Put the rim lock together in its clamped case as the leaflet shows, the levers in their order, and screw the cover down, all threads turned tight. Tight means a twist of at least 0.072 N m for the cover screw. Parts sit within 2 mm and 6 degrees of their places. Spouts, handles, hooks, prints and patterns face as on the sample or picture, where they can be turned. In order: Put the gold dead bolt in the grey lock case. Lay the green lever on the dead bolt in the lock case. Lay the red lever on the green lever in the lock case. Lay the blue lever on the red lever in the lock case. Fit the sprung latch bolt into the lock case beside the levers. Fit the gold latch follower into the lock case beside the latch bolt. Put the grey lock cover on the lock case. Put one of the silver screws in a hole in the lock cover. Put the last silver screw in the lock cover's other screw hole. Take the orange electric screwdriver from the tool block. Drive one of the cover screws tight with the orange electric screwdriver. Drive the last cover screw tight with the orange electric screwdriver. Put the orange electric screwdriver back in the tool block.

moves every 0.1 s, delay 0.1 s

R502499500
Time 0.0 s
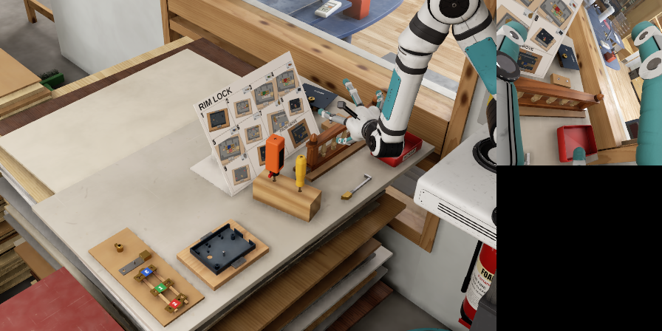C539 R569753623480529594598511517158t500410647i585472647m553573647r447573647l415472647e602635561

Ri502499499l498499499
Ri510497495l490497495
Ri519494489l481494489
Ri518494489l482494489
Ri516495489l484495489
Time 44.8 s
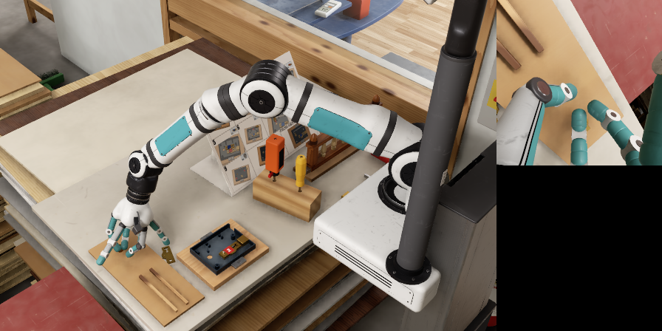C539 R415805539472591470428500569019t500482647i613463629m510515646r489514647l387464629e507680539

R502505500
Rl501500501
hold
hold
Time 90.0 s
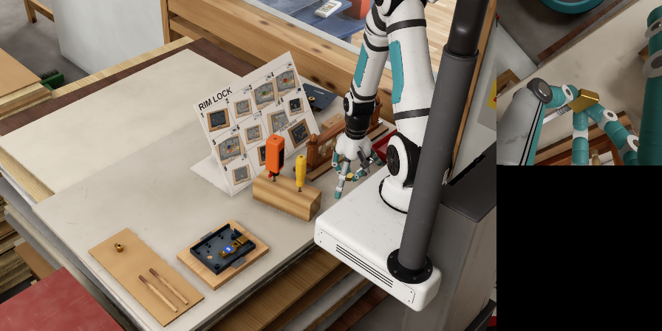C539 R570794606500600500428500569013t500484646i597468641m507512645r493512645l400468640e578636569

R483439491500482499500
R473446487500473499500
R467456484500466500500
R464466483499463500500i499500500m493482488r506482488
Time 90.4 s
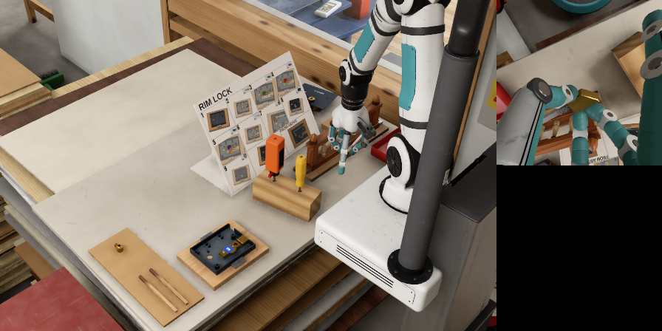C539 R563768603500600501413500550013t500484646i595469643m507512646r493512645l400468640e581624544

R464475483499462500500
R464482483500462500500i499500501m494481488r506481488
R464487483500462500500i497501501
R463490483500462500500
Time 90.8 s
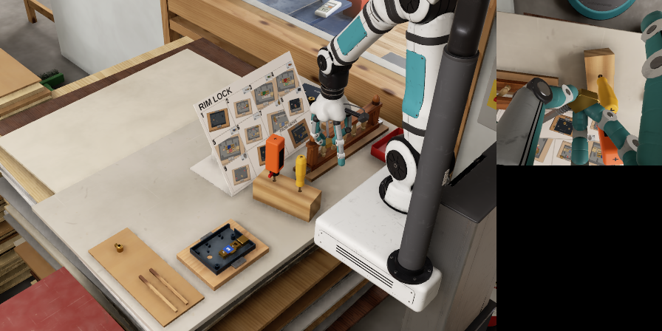C539 R548756595501600501400501497013t500484646i594469643m507512645r493512645l400468640e582622532

R463493483500462500500i500500499m495482489r505481489
R464496483499463500500i498501501
R465498483499463500500
R465501483500463500500
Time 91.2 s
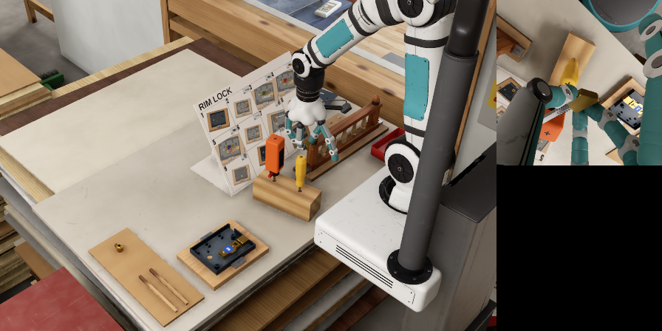C539 R530753587502600501421502439013t500484646i591470644m507512645r493512645l400468640e578622530

R464503483500463500500
R464506482499463500500m496481489r504481488
R465509483499462500500
R465512483500462500500
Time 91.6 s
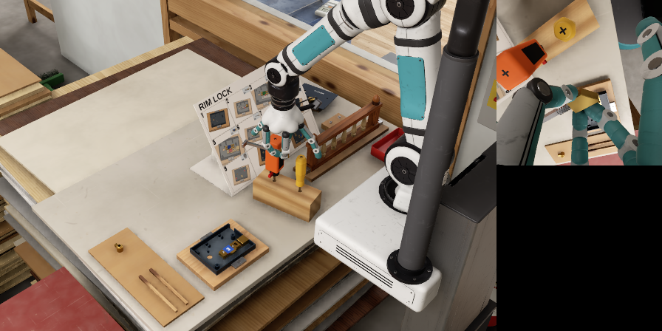C539 R515756579502600502465502406013t500484646i589471645m508511645r493511645l400468640e570623533

R465515483500463500500
R465519482499463500500
R465525483499463500500
R465532483499462500500
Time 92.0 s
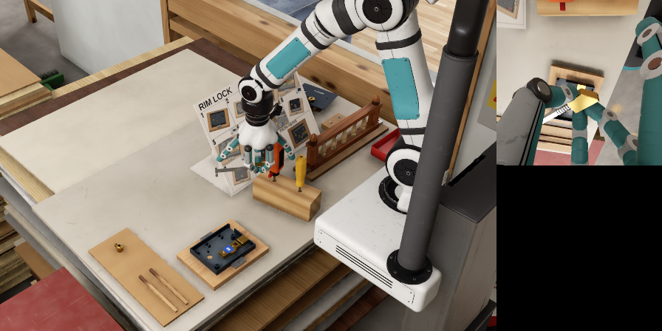C539 R501762572502600502513502401013t500484646i589471645m508511645r493511645l400468640e561626535

R468541484499465500500t500525483m497481489r503481489
R473550486500470500500
R481556491500478500500
R490558495500488501500
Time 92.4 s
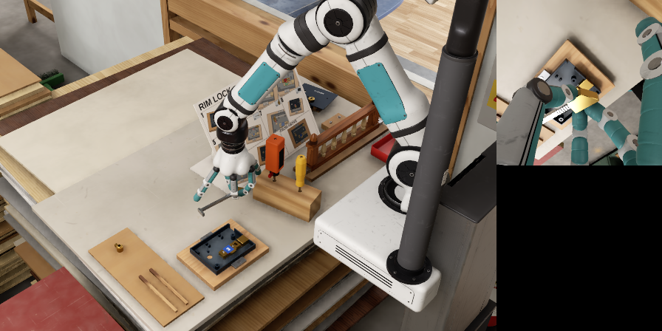C539 R487779565503600503560500420013t500484646i589471645m508511645r493511645l400468640e542636539

R497552498500495501500
R501539500m498481490r502481490
R502523500
R503509500
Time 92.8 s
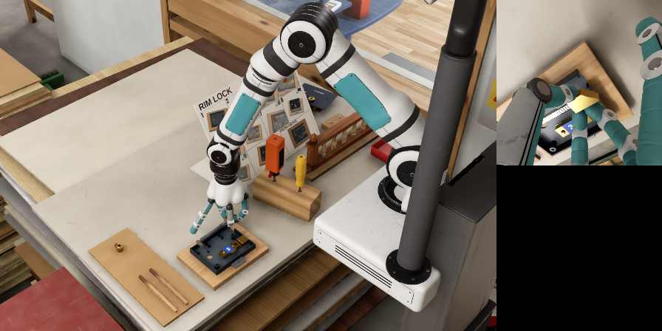C539 R483801564503600503570500428013t500484646i589471645m508511645r493511645l400468640e528649543

hold
Rt500525482r501480489
hold
hold
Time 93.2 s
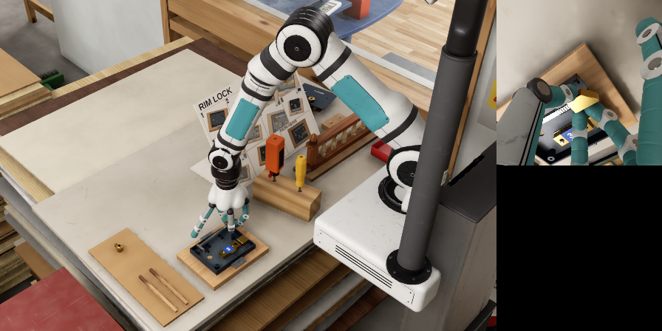C539 R483804564502600503569501428013t500484646i589471645m508511646r492511646l400468640e527651544

hold
R502499501m499481490
hold
hold
hold
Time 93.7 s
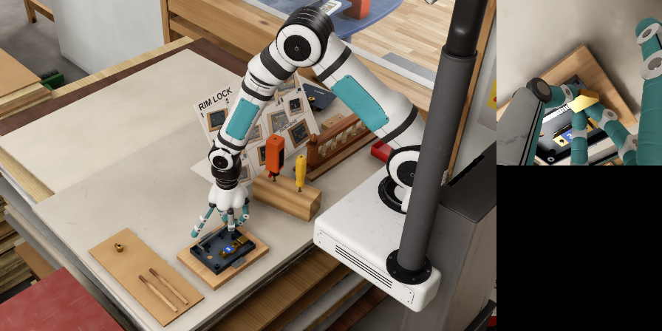C539 R484804564502600503569501428013t500484646i589471645m508511646r492511645l400468640e527651544

R502501500500499502500
R503504500t500526482m500481490r500480489
R503506500
R502506500501500501500
hold
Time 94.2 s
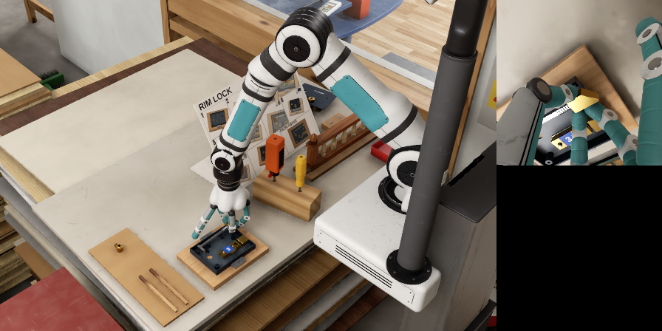C539 R484806564501600503570502428013t500484646i589471645m508511645r492511645l400468640e526652545

hold
Rm501481491r499480490
hold
Rt500514492m498492496r502492496
Rt500501500m499500500r501500500
Rt500499500m501500500r499500500
Rm501500500r499500500
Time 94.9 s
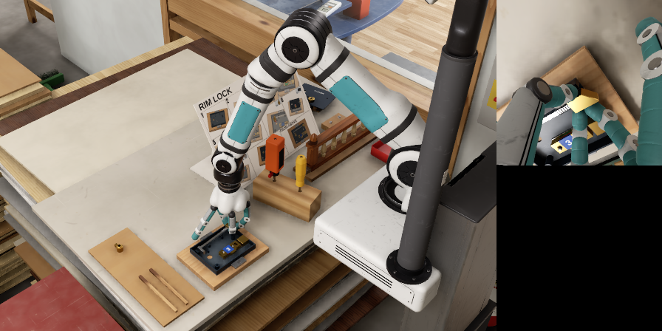C539 R484806564500600504570503428015t500483646i589471645m508513646r492513646l400468640e526652545

Rt500499499r499500499
Rm502500499r498500499
Rt500498500m503502500r497501500
Rr498501500
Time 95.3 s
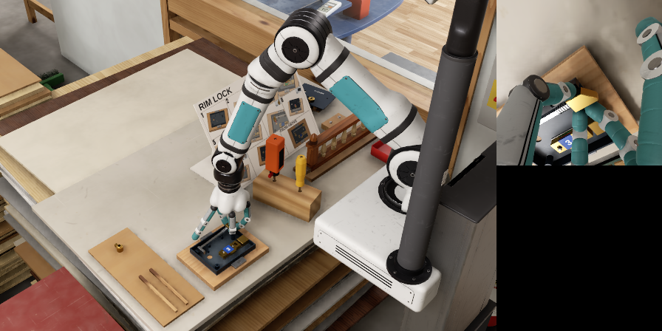C539 R484807564500600504570503428018t500480646i589471645m508513645r491513645l400468640e526652545

Rm503502501
R501498500
R500495498i523492484m502502501r499501501l487496489
R498490494499500500500t500503499i522493485m499499500r501499500l488496490
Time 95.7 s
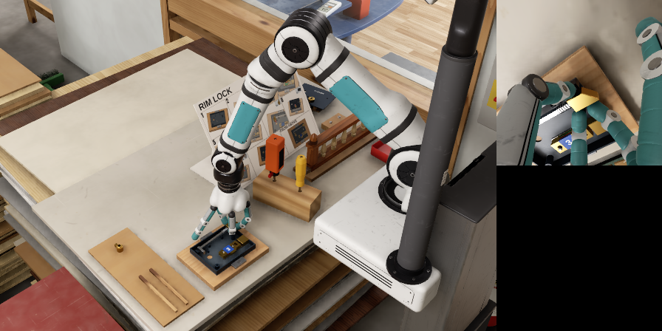C539 R484806564500600504570503428021t500480646i590471645m511515646r490514646l400468640e526652545

R494490487498500500500t500507497i513496491m497496498r503496498l493498494
R488494479498500501500t500500501i508497493m500500501r500500501l495498495
R486499476498500501500t500499500i504499496m500501500r501500500l497499498
R487502478498501501500t500498502m501502502r498503502l497499497
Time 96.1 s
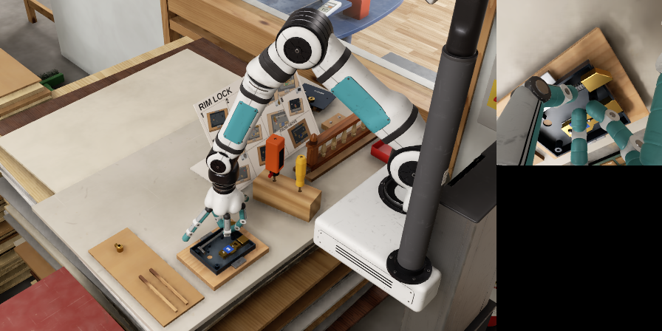C539 R479804556500600502570501428018t500482646i611464631m510514646r490513646l388464630e525651540

R492504485i502499498m501501501r499502501
R497505493499500500500
R501506498i501500500
R502507500l498499498
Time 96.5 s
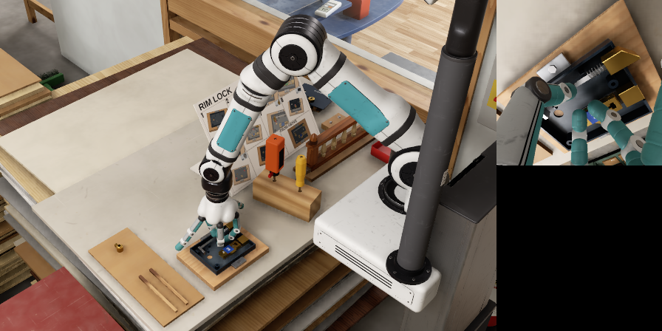C539 R477806552500600500569500428020t500482647i613463629m511515647r490515647l391465633e523652538

R502506500l498499498
R502506500
R502505500t500499500l496499496
hold
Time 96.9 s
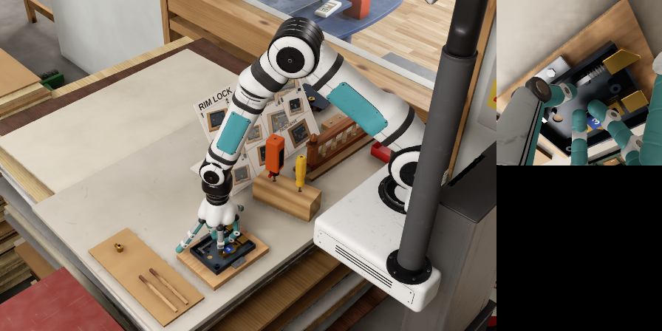C539 R477808552499600500569501428020t500482646i613464629m511515647r490515647l391464633e522654539

hold
Rt500498501
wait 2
R502495499t500498502
R501488499t500496502m501502500r498502500
R498482500499502500500
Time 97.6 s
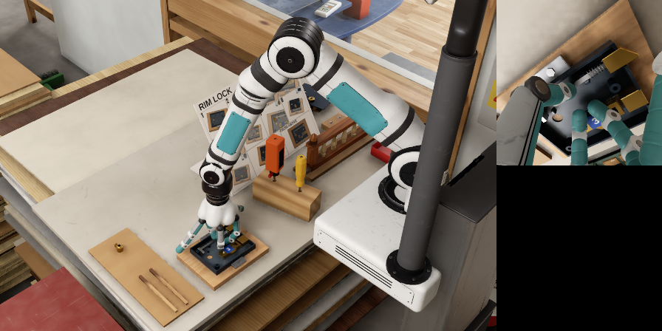C539 R477807552500600500569500428021t500481647i613464629m511515647r490515647l391465633e522654539

R494481500499505501500t500499499
R478484500499513501500
R461489499499522501500
R448495499498529501500
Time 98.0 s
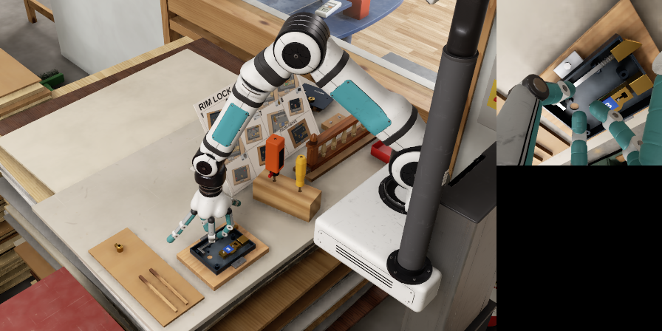C539 R467800551498600499555500416025t500479646i613464629m512517647r488517647l391465633e523652537

R443498499497533501500
R441500499497534501500
R441502499497534501500
R440504499497534501500
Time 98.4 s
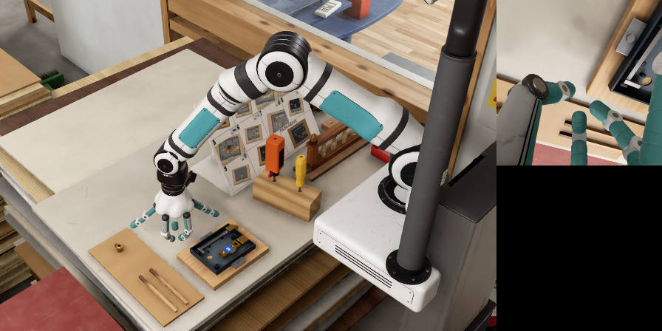C539 R445800550497600496515497401025t500479646i613464629m512517647r488517647l391465633e516661537

R441504499497534501500
R445504499497532501500
R450504499497529501500
R459503499497523501500
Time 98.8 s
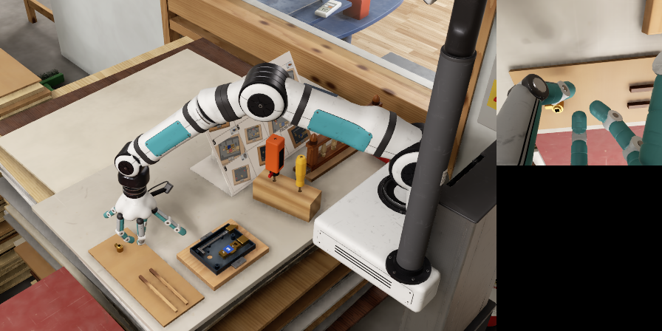C539 R418803549495600494463492408025t500479646i613464629m512517647r488517647l391465633e505684536

R470502499498517501500
R484500500499510501500
R495499500500504501500
hold
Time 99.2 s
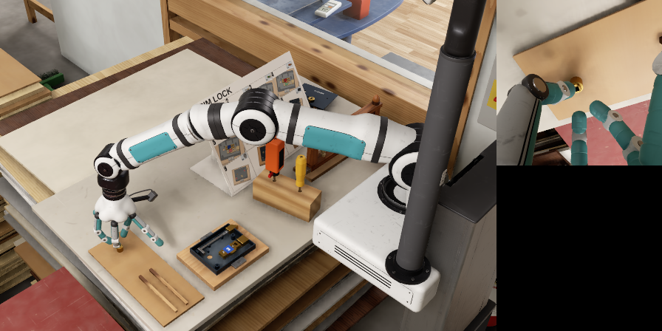C539 R409804549494600493448490415025t500479646i613464629m512517647r488517647l391465633e503695536

hold
R501509501500503501500
R500519502500505501500
R501522502500504500500
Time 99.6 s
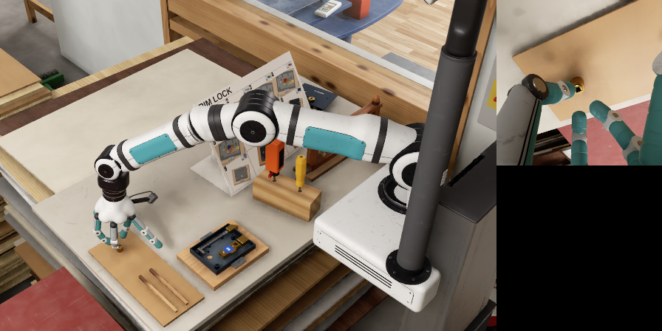C539 R409807549492599493445490417025t500479646i613464629m512517647r488517647l391465633e503696536

R501516501
R502509500
R502502500500500501500
hold
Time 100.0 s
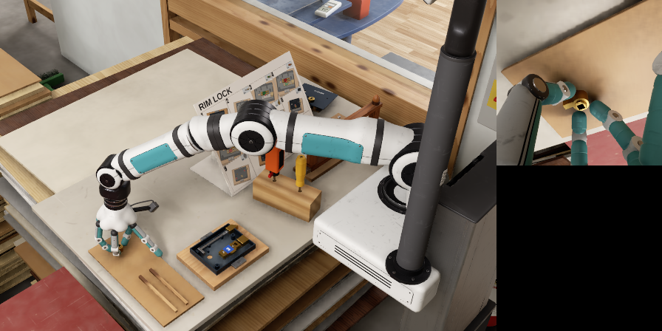C539 R408813550492599493443490418025t500480646i613464629m512517647r488517647l391465633e502702536

hold
R501494500t500500501
R501489500
R501484500
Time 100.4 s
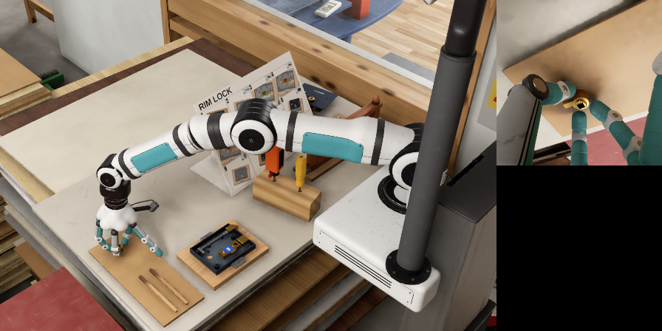C539 R408812550492599493443490418025t500479647i613464629m512517647r488517647l391465633e502702536

R503484499500499500500
R503483500500496500500
R504484500500493500500
R504490500
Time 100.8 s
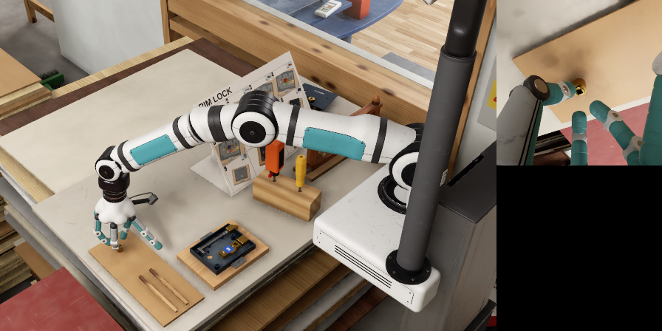C539 R408805550492599493446490416025t500480647i613464629m512517647r488517647l391465633e503696536

hold
R502499500
hold
R502500500
R502509500
